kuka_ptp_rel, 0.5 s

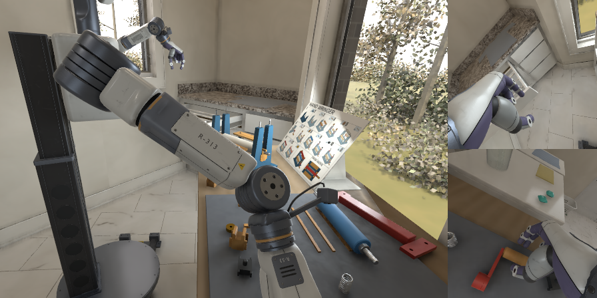R joints 67 97 -105 66 62 -45 112, 268 -866 880, 23 -10 -97, -39 -92 0, 42, tips 15 18 124, 24 75 125, 7 76 125, -10 40 66, -22 39 60. L joints 126 76 -94 119 83 -91 53, 470 350 1221, 0 0 -100, -98 -20 0, 25, tips 15 -19 124, 15 -75 125, 6 -43 74, -10 -41 66, -22 -39 60. Torso joints 727. Base. Camera 30 -1003 1258, 46 81 -35, 88 -48 4

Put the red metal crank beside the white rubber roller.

R: PTP_REL {A1 -2.07, A2 -2.56, A3 -2.51, A4 -2.70, A5 1.23, A6 3.44, A7 2.16}
R: GRIP(42.5)
L: PTP_REL {A1 0.01, A2 -0.11, A3 0.01, A4 0.02, A5 0.00, A6 -0.05, A7 0.10}
L: GRIP(25.3)
